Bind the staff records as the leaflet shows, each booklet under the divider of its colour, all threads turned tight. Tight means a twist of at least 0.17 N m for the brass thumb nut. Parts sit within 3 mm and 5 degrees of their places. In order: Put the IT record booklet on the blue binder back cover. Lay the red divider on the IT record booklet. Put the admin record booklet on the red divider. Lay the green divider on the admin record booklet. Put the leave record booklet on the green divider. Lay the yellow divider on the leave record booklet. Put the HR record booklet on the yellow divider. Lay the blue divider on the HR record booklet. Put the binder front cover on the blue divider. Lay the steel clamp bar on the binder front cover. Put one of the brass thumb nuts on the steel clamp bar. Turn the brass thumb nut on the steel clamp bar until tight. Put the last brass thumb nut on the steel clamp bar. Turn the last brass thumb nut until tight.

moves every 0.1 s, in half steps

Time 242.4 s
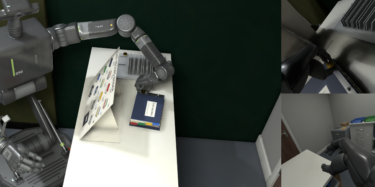C543 R431796464584553510529471409035t515522624i524572625m507572625r490540566l479539560e307769493 L536832615500600500590500455016t514469624i524437625m506439625r490457556l478458551e507753647

L498498501499478498500t500495499i500503499m500502499
L500498503500454500500t500501500i501500500m500499500
L500498503500424500500t500501500i501498500
L498498501500402500500t501502500i500498500m500499500
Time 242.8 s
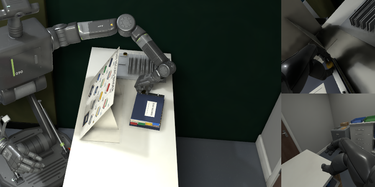C543 R432796464584553510529471409035t515522624i524572625m507572625r490540566l479539560e307769493 L536832615500600500598500481020t513471624i525436625m506437625r490457556l478458551e507754651

L498498501500392500500t501502500i500498500m500499500
L498498501500392500500m500499499
L497498502500402500500i500499500
L498496501497412500500
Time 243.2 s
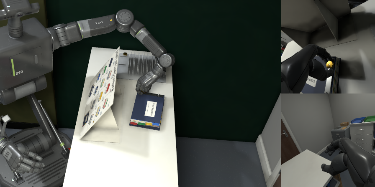C543 R432796464584553510529471409035t515522624i524572625m507572625r490540566l479539560e307769493 L536832615500600501591500542023t514472624i525435625m506436625r490457556l478458551e503757666

L497496500497424500500
L497498500500432500500m500499501r500501502l500501501
L497498500500436500500i499499500m500498501r500502504l500501504
L498498501500438500500t501501500r500503505l500501503
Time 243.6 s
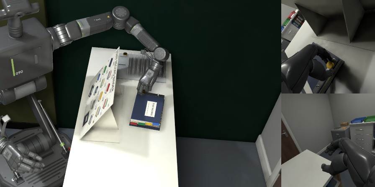C543 R432796464584553510529471409035t515522624i524572625m507572625r490540566l479539560e307769493 L536832615500600501555500583024t514473624i524433625m506434625r490458558l478459552e497763681

L498498501500438500500r500501506l501501505
L497496500500436500500m500499500
L497496500500432500500r500500504l500500503
L497496500500432500500l500500502e455562543
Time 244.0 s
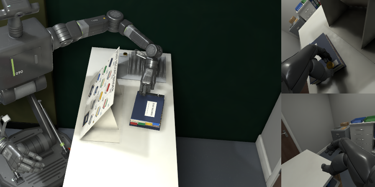C543 R432796464584553510529471409035t515522624i524572625m507572625r490540566l479539560e307769493 L536832615500600500516500599026t515473624i524433625m506433625r490459564l478460557e489776692

L500498500500430500500
L500498500500430500500r500500501
L500498500500424500500l501500501
L497498500500424500500
